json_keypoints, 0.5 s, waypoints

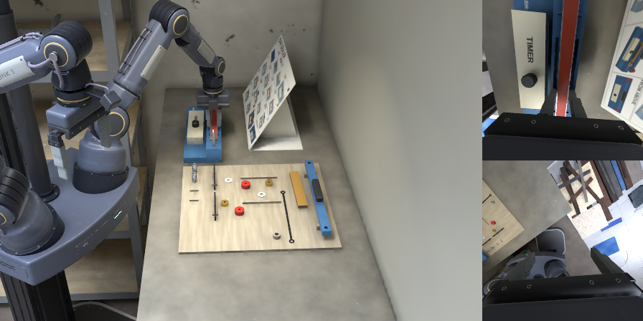R 380 -230 520, 0 0 -100, 0 -100 0, 110. L 167 636 80, 0 0 -100, 88 48 0, 26. Base. Camera 1055 -919 1138, -37 74 -56, 89 45 0
{"right": {"points": [380.6, -229.7, 640.4, 380.4, -164.8, 520.3, 380.4, -294.8, 520.4]}, "left": {"points": [166.9, 635.8, 200.1, 187.0, 646.8, 80.1, 146.7, 624.9, 80.1]}, "base": [0.0, 0.0, 0.000]}

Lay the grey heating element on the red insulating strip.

{"right": {"points": [380.5, -229.3, 640.5, 380.4, -164.3, 520.5, 380.5, -294.3, 520.5]}, "left": {"points": [172.5, 631.3, 224.9, 193.2, 642.5, 104.9, 151.9, 620.1, 104.9]}, "base": [0.1, 0.1, 0.000]}
